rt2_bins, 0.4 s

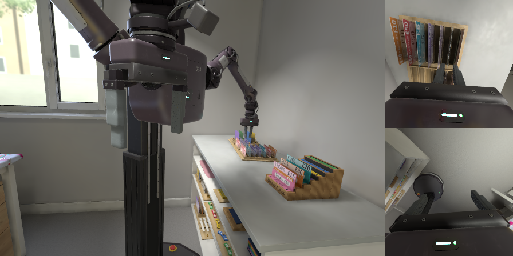R 318 -382 1135, 0 0 -100, 0 -100 0, 110. L 165 670 916, 1 -1 -100, -82 -57 0, 20. Base. Camera 523 -589 1198, -53 83 -19, 84 55 4

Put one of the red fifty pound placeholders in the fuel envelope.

0 128 128 128 128 128 128 0 76 180 119 128 128 121 209 128 128 128
